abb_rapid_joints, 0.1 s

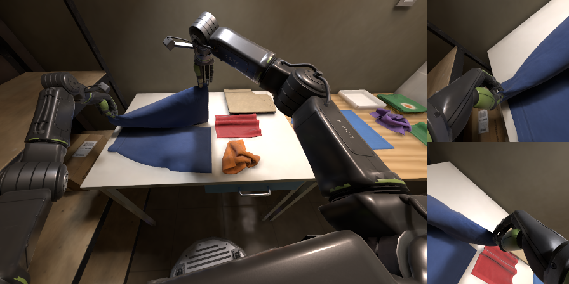R joints 96 14 -75 58 -121 82 -133, 673 -89 1042, 0 0 -100, 100 -8 0, 0, tips 17 46 122, 20 59 126, 4 54 124, -13 51 122, -28 53 110. L joints 69 23 -25 49 36 -75 -3, 705 315 925, -1 0 -100, -100 9 1, 0, tips 17 -45 122, 22 -58 126, 4 -55 124, -12 -51 122, -28 -53 109. Torso joints 360. Base. Head -12 48. Camera 102 -16 1326, 65 -14 -75, -22 -98 0
T_ROB_R: MoveAbsJ [95.9,14.1,-74.8,58.3,-121.4,82.0,-133.0], vmax, fine, tool0;
T_ROB_R: g_MoveTo 0.0;
T_ROB_R: Set_thumb [16.5,45.9,121.6];
T_ROB_R: Set_index [19.5,59.3,125.6];
T_ROB_R: Set_middle [4.1,54.3,123.8];
T_ROB_R: Set_ring [-12.5,51.5,121.9];
T_ROB_R: Set_little [-27.8,53.4,109.5];
T_ROB_L: MoveAbsJ [69.1,23.1,-24.7,48.6,36.1,-75.4,-3.3], vmax, fine, tool0;
T_ROB_L: g_MoveTo 0.0;
T_ROB_L: Set_thumb [16.6,-44.6,121.8];
T_ROB_L: Set_index [22.5,-57.8,125.5];
T_ROB_L: Set_middle [3.7,-55.1,124.0];
T_ROB_L: Set_ring [-12.4,-51.2,121.9];
T_ROB_L: Set_little [-27.7,-53.1,109.4];
Set_torso [359.7];
Set_base [0.0,0.0,0.0];
Set_head [-12.4,48.1];

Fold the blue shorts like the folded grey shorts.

T_ROB_R: MoveAbsJ [95.6,15.1,-75.0,61.2,-121.8,82.5,-131.3], vmax, fine, tool0;
T_ROB_R: Set_thumb [18.7,65.1,112.1];
T_ROB_R: Set_index [19.6,41.4,118.5];
T_ROB_R: Set_middle [4.5,49.4,121.6];
T_ROB_R: Set_ring [-12.5,51.4,121.9];
T_ROB_L: MoveAbsJ [68.2,23.6,-24.4,50.1,36.2,-75.4,-2.9], vmax, fine, tool0;
T_ROB_L: Set_thumb [18.4,-66.3,110.8];
T_ROB_L: Set_index [20.0,-41.8,119.1];
T_ROB_L: Set_middle [4.5,-50.0,121.9];
T_ROB_L: Set_ring [-12.4,-51.1,121.9];
T_ROB_L: Set_little [-27.7,-53.0,109.4];
Set_base [-0.3,0.0,0.0];
